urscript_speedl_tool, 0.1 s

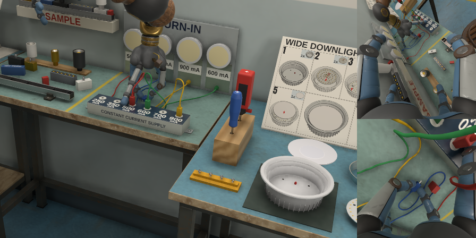R -77 677 1438, -6 99 -12, -90 0 44, 10, tips 0 -15 179, 141 0 162, -1 14 179, -138 0 164. L -394 410 1611, 67 67 -32, -40 -4 -92, 195, tips 0 110 179, 110 0 179, 0 -110 179, -110 0 179. Camera 1476, 3 47 88, 100 -6 0

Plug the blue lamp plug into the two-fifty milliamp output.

speedl(in_tool([0.000, 0.000, 0.000, 0.00, 0.00, 0.00]), a=5) # right
rq_move(255) # right
set_thumb([0.000, 0.000, 0.000]) # right
set_index([-0.022, 0.000, 0.010]) # right
set_middle([0.000, 0.000, 0.000]) # right
set_ring([0.000, 0.000, 0.000]) # right
speedl(in_tool([0.000, 0.000, 0.000, 0.00, 0.00, 0.00]), a=5) # left
rq_move(0) # left
set_thumb([0.000, 0.000, 0.000]) # left
set_index([0.000, 0.000, 0.000]) # left
set_middle([0.000, 0.000, 0.000]) # left
set_ring([0.000, 0.000, 0.000]) # left
